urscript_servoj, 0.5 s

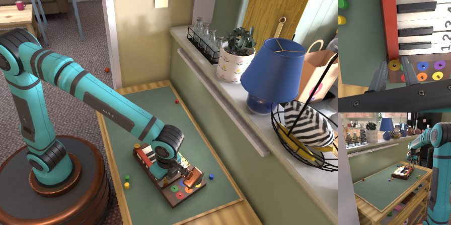R joints 5 5 107 0 67 22, 684 -51 77, 0 0 -100, 45 89 0, 30. Camera 805 -502 863, -19 70 -68, 95 31 5
servoj([0.0810, 0.0910, 1.8742, -0.0004, 1.1769, 0.3892])
rq_move(186)

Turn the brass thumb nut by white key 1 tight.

servoj([0.0809, 0.0909, 1.8743, 0.0002, 1.1782, 0.3921])
rq_move(209)
